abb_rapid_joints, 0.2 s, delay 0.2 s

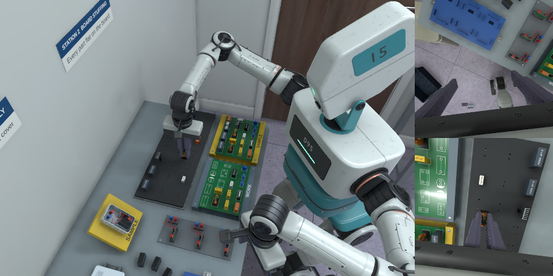R joints 117 49 -113 100 -74 84 -7, 467 -255 55, 0 0 -100, 82 -58 1, 11. L joints 127 48 -102 97 -64 102 -131, 436 251 190, 0 0 -100, 0 -100 0, 128. Torso joints 256. Base. Camera 659 508 1040, -23 -62 -75, -94 34 0
T_ROB_R: MoveAbsJ [116.6,48.6,-113.4,100.4,-73.8,84.2,-7.4], vmax, fine, tool0;
T_ROB_R: g_MoveTo 11.0;
T_ROB_L: MoveAbsJ [126.6,47.9,-102.3,96.5,-64.0,102.4,-131.1], vmax, fine, tool0;
T_ROB_L: g_MoveTo 128.0;
Set_torso [256.3];
Set_base [0.0,0.0,0.0];

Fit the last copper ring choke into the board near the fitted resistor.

T_ROB_R: MoveAbsJ [118.1,40.1,-111.8,111.1,-71.0,79.9,10.4], vmax, fine, tool0;
T_ROB_R: g_MoveTo 8.2;
T_ROB_L: MoveAbsJ [126.5,48.0,-102.4,96.8,-64.1,102.2,-131.0], vmax, fine, tool0;
Set_torso [258.0];
Set_base [-0.1,0.0,0.0];
